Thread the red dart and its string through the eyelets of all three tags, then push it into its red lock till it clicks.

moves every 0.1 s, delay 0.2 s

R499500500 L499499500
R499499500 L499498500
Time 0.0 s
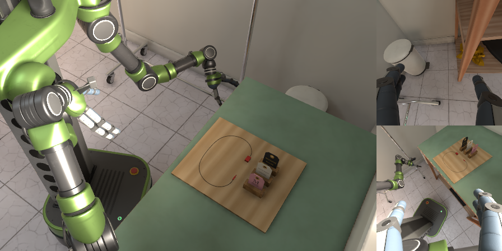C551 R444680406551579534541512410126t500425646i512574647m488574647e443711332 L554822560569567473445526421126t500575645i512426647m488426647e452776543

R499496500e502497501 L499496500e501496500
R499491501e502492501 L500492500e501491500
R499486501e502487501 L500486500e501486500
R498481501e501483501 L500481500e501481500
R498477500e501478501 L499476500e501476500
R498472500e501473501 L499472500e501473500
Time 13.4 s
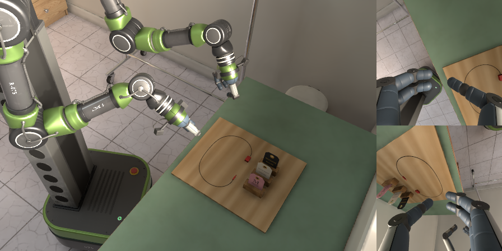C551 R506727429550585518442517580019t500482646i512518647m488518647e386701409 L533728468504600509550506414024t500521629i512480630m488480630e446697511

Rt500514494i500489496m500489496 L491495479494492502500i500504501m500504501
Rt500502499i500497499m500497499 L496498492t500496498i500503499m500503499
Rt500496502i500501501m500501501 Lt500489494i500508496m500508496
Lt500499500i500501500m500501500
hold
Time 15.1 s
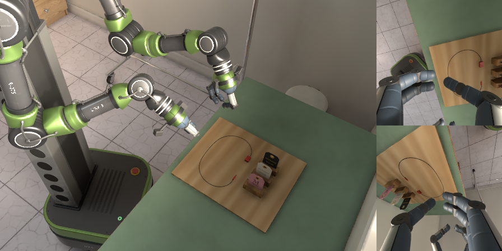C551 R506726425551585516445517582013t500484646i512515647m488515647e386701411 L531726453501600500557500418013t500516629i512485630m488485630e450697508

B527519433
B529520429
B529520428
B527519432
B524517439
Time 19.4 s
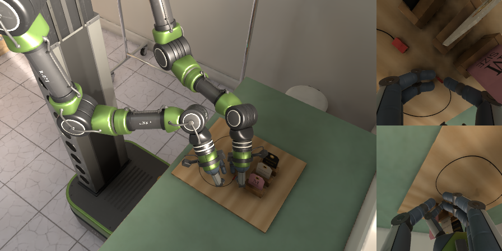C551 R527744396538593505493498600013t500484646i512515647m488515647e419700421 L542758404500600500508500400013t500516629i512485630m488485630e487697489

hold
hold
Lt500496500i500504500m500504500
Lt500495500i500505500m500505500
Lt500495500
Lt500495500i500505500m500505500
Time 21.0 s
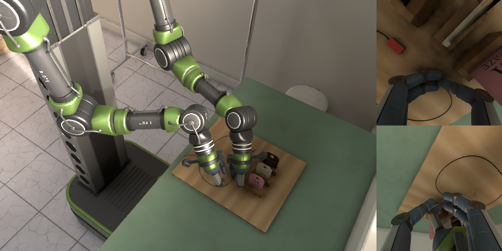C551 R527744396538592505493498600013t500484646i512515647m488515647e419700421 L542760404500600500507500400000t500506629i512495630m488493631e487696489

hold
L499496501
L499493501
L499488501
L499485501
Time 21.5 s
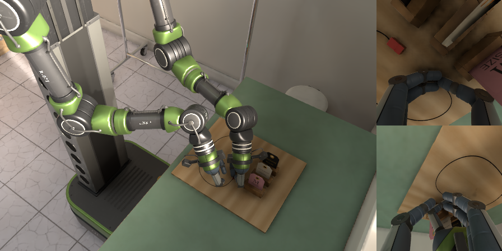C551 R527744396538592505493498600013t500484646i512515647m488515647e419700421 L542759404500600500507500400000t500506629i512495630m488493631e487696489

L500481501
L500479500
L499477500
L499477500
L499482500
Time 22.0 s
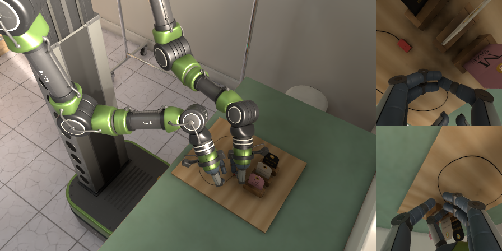C551 R527744396538592505493498600013t500484646i512515647m488515647e419700421 L542752404500600500507500400000t500506629i512495630m488494630e487697489

hold
hold
hold
hold
hold
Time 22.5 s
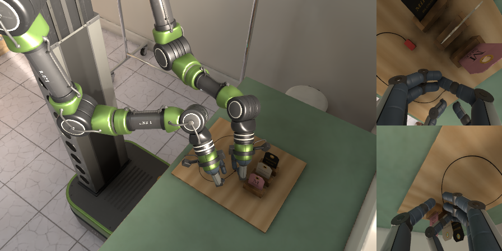C551 R527744396538592505493498600013t500484646i512515647m488515647e419700421 L542748404500600500507500400000t500506629i512495630m488494630e487697489

hold
R497501504500499497500
R495501507501498494500
R494501507
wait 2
R499500501
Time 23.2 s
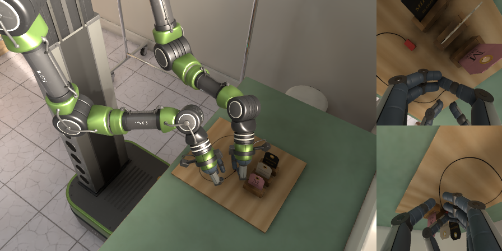C551 R526744398542591506491498600013t500484646i512515647m488515647e415701422 L542748404500600500507500400000t500506629i512495630m488494630e487696489

hold
hold
hold
R502507501502503500500 Lt500497498i500502499m500504498
R505514501503506500500 Lt500494497i500504498m500506497
R508519501503507500500 Lt500493495m500507496
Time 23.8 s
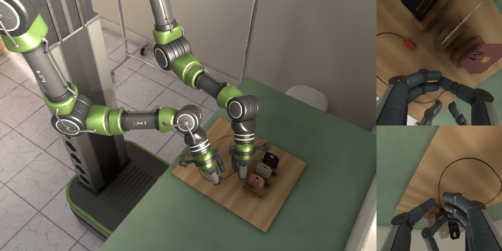C551 R526745398542590506491498600013t500484646i512515647m488515647e415701422 L542748404500600500507500400000t500506629i512495630m488494630e487696489

R508519501502506500500 Li500504498
R507515501
R505511501 Lt500493496
Lm500508496
hold
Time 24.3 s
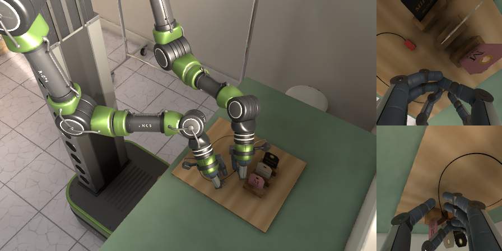C551 R529751398543590506498494600013t500484646i512515647m488515647e419701422 L542748404500600500507500400000t500506629i512498629m488493631e487696489

hold
Rt500504500i500496500m500496500
Rt500505500i500495500m500495500
Rt500505500i500495500m500495500
Rt500505500i500495500m500495500
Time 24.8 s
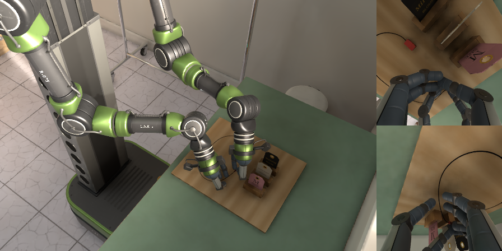C551 R530753398543590506498494600009t500487646i512512647m488512647e419700422 L542748404500600500507500400000t500506629i512498629m488493631e487696489

Rt500505500i500495500m500495500
Rt500505500i500495500m500495500
Rt500502499i500498499m500498499
Rt500507497i500494498m500494498
Rt500511494i500491496m500491496
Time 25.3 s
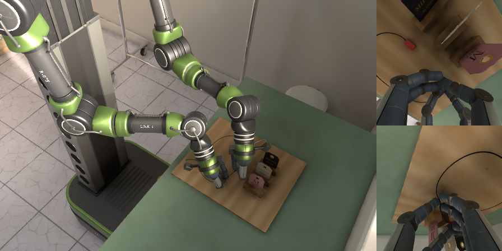C551 R530753398543590506498494600000t500493646i512506647m488506647e419700422 L542748404500600500507500400000t500506629i512498629m488493631e487696489

Rt500513494i500490496m500490496
Rt500511495
hold
L499500501
L499504501
L499509501
L499519501
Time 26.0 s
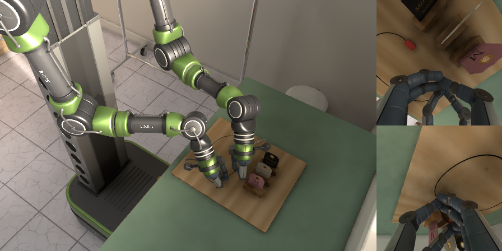C551 R530753398543590506498494600000t500497644i512504646m488504646e419700422 L542748404500600500507500400000t500506629i512498629m488493631e487697489

L499526501
L499527500
L499521500t500495497m500506497
L499513500t500498499i500501500m500502499
Lt500501500i500499500m500499500
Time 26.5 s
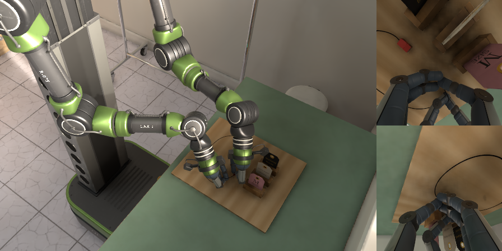C551 R530753398543590506498494600000t500497644i512504646m488504646e419700422 L542756404500600500507500400000t500506629i512498629m488493631e487696489

L500502501t500502500i500498500m500497500
R498499500 Lt500504500i500496500m500496500
Lt500509500i500490500m500491500
Li500490501m500493500
hold
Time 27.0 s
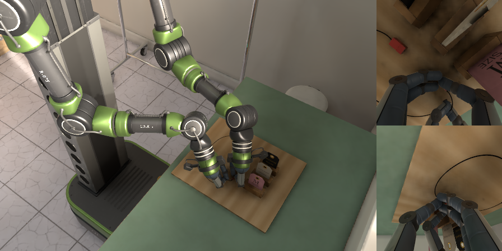C551 R530753398543590506498494600000t500497644i512504646m488503646e419700422 L542758404500600500507500400000t500509629i512495629m488491631e487696489

Lm500498500
Lt500501500
hold
Li500499500
L499498501
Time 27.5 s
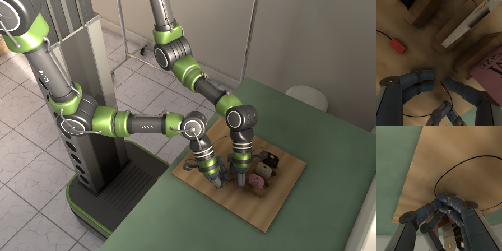C551 R529753398543590506498494600000t500497644i512504646m488503646e419701422 L542758404500600500507500400013t500516629i512486630m488485631e487696489

L499494501
L499487501
L499475501
L500464503
L502454512
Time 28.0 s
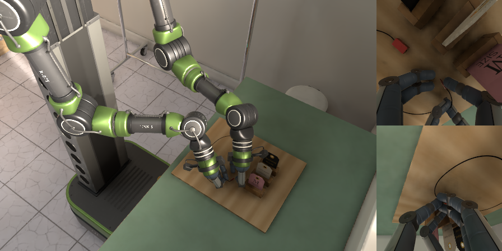C551 R529753398543590506498494600000t500497644i512504646m488503646e419701422 L542755404500600500507500400014t500516629i512485630m488485631e487697489

L505448523
L507444533
L508444538
L508452535
L506464528
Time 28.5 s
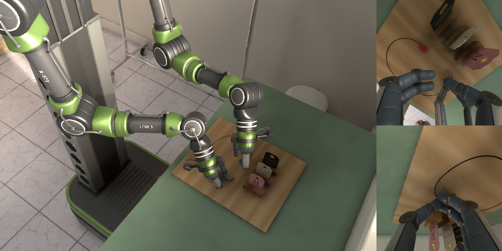C551 R529753398543590506498494600000t500497644i512504646m488503646e419701422 L544736412500600500507500400014t500516629i512485630m488485631e486698493

L503478517
hold
hold
hold
hold
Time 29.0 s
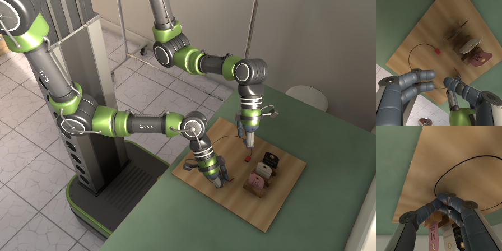C551 R529753398543590506498494600000t500497644i512504646m488503646e419700422 L546726419500600500507500400014t500516629i512485630m488485631e486698495

hold
Lt500503503i500498503m500498503
Lt500515512i500486512m500486511
Lt500537518i500464518m500464518
Lt500550514i500451514m500451514
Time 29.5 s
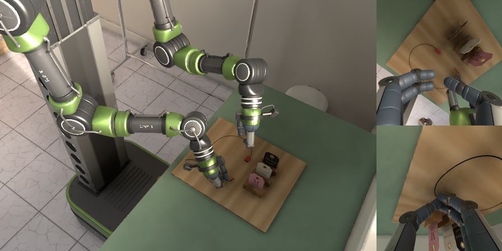C551 R529753398543590506498494600000t500497644i512504646m488503646e419700422 L546726419500600500507500400020t500519633i512482634m488482634e486698495

Lt500544505i500455505m500455505
hold
Lt500512497i500487497m500487497
Lt500505499i500495499
hold
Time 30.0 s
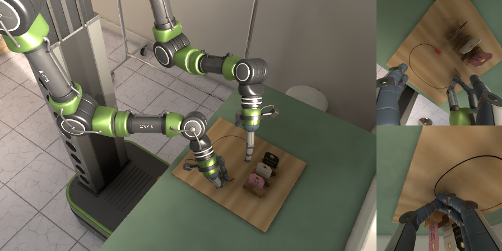C551 R529753398543590506498494600000t500497644i512504646m488503646e419701422 L546726419500600500507500400126t500573646i512428647m488428647e486698495

R498497500505503499500 L499500502498503497500t500491500i500508500m500508500
R495493497513510497500 L498500503495509493500t500488500i500512500m500512500
R492488495522518495500 L497502505491516488500t500489500i500511500m500512500
R489484493529524493500 L496502506488520484500t500490499i500510499m500511499
R488481492533528492500 L495504506486522481500t500489500i500511500m500511500
R488480492534530493500 L495505505485522479500t500489500i500511500m500512500
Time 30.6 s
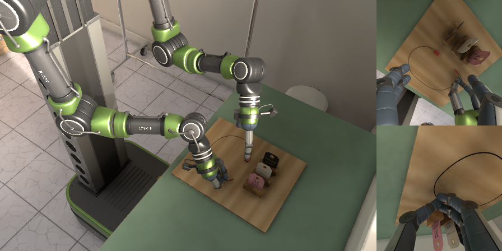C551 R528751397547587514509480597000t500497644i512504646m488503646e418701421 L546727420507600494496494400108t500563646i512438647m488439647e482700499

R488480492535531494500 L495506503484521477500t500489500i500511500m500513500
R488481493535531495500 L495508500484519475500t500489500i500511500m500512500
R488481493536531496500 L495510496484517474500t500489500i500511500m500512500
R488482494536531497500 L494512491485514472500t500489500i500511500m500512500
R488483494536531498500 L494514486485512471500t500489500i500512500m500512500
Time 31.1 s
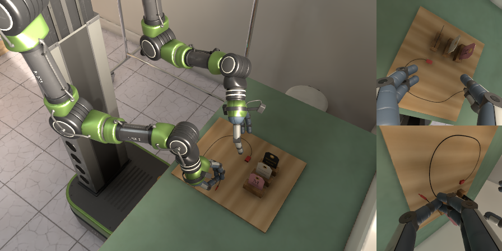C551 R524743394564572528540438567000t500497644i512504646m488503646e414701419 L545729420531590469464480409075t500547646i512454647m488456647e470702511

R489484495536531499500 L493516481486509469500t500488500i500512500m500512500
R489485496536531500500 L493518475488506468500t500488500i500512500m500512500
R490486497537530501500 L492520470491504466500t500487500i500512500m500512500
R491486497537529502500 L492521467494501466500t500487500i500513500m500512500
R491487498538528502500 L492522467496499468500t500488500i500513500m500507500
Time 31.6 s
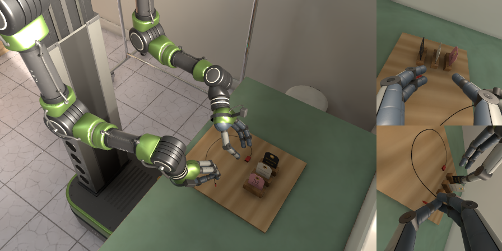C551 R520736392579555528555417508000t500497644i512504646m488503646e410701420 L543735413556564448444483419041t500530646i512470647m488473647e462701519

R491488499539527503500 L493518473498498475500t500494500i500506500m500505500
R491489500540526504500 L495511483499498484500m500501500
R492489500541525505500 Lt500495498i500503499m500505499
R493490501541523505500 Lt500498500m500503500
R493491502542521505500 Lt500495499i500504499m500503499
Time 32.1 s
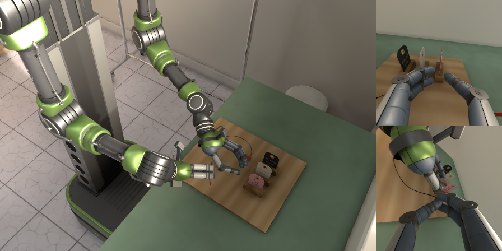C551 R517731391587544523549431446000t500497644i512504646m488503646e408702420 L541741402575538446442499419019t500518646i512482647m488482647e465702518

R493492502543519505500 Lt500493497i500506498m500504498
R493493502542517505500 Lt500501500i500500501m500500501
R494493501540514504500 Li500499501m500499501
R495494501532510503500
R497496501520506501500 Li500499500
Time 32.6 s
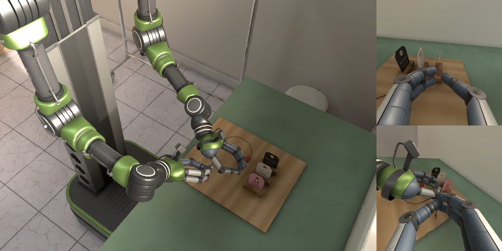C551 R515728392590538521531478408000t500497644i512504646m488503646e406702422 L541741401576537446442500419009t500513644i512487646m488486646e465702518

hold
hold
hold
hold
hold
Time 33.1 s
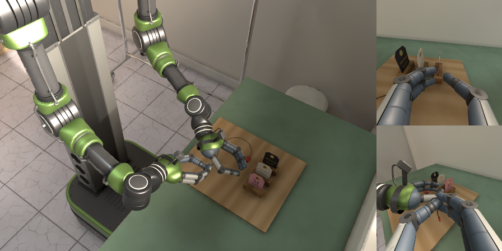C551 R514727392591534523525500403000t500497644i512504646m488503646e405702422 L541741401576537446442500419014t500516645i512485647m488485647e465702518

hold
hold
hold
hold
hold
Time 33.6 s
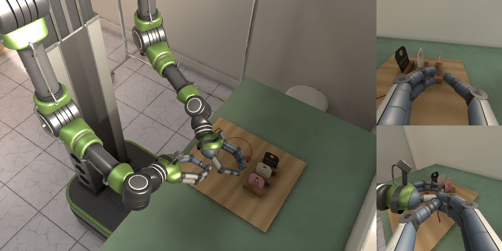C551 R514727392591534523525500403000t500497644i512504646m488503646e405702422 L541741401576537446442500419014t500516645i512485647m488485647e465702518

hold
hold
L507502496
L514506491
L521508487
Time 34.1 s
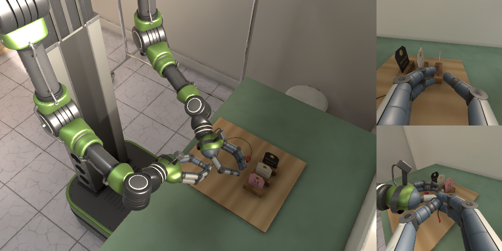C551 R514727392591534523525500403000t500497644i512504646m488503646e405702422 L541741401576537446442500419014t500516645i512485647m488485647e465702517

L522510486
L519508488
L514506491t500496500i500504500m500504500
L508503495i500505500m500505500
Lt500496500m500505500
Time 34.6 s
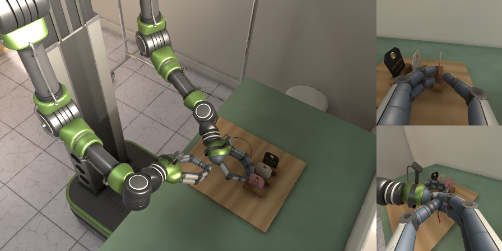C551 R514727392591534523525500403000t500497644i512504646m488503646e405702422 L548744397576537446442500419014t500516645i512485647m488485647e469702511

Lt500495500i500505500m500505500
Li500505500m500505500
Lt500495500i500505500m500505500
Lt500495500i500505500m500504500
Lt500496498i500503498m500503498
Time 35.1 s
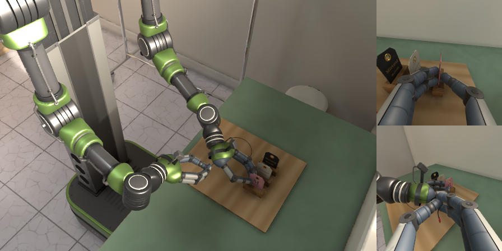C551 R514727392591534523525500403000t500497644i512504646m488503646e405702422 L550745395576537446442500419000t500509645i512492647m488492647e471702508

Lt500492495i500506496m500507496
L500495500t500488493i500509495m500510495
L500491500t500489494m500509496
L499485500
L498482502m500509496
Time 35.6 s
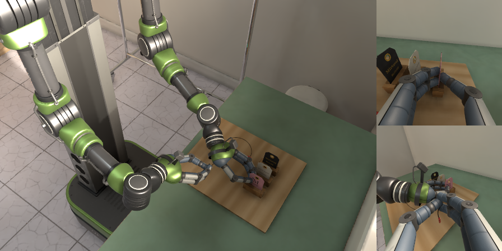C551 R514727392591534523525500403000t500497644i512504646m488503646e405702422 L550745395576537446442500419000t500507644i512494646m488494646e471702509

L493479506502500500500
L487478511504500500500
L476483520508499499500
L468489527512499497500
L470495527516506490500
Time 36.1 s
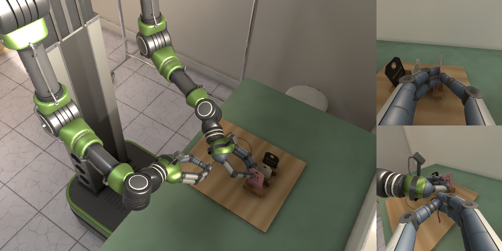C551 R514727392591534523525500403000t500497644i512504646m488503646e405702422 L548738397575539447442502419000t500507644i512494646m488494646e468702513

L478498522519516482500
L487500516522525477500
L493500511523530475500
L495500508523532474500
L495500507523533474500
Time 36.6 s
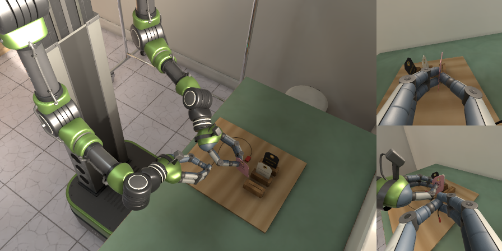C551 R514727392591534523525500403000t500497644i512504646m488503646e405702422 L539736406574537444433532433000t500507644i512494646m488494646e463701521

L495499506523533474500
L496499506523532474500
L496499506523532473500
L496500505522532473500
L494503501516533473500
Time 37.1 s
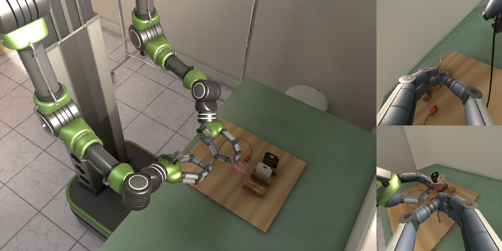C551 R514727392591534523525500403000t500497644i512504646m488503646e405702422 L537736407559534427431568475000t500507644i512494646m488494646e462701520

L493507496509534472500
L491511491502536472500
R500499502 L489513487497538472500
R504499506 L488514485495539473500
R508499510 L488514484494538474500
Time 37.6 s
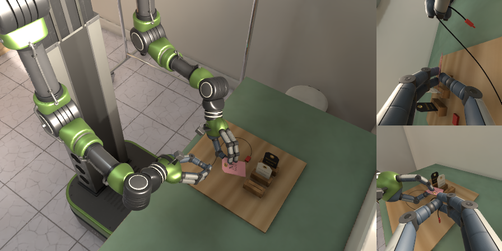C551 R514727392591534523525500403000t500497644i512504646m488503646e405702422 L534738406531529410465592518000t500507644i512494646m488494646e465702516

R512499514 L486512485493536477500
R513499515 L483511487492532481500
R509499512 L482507490492526486500
L483504493493519491500
L488502497495511495500
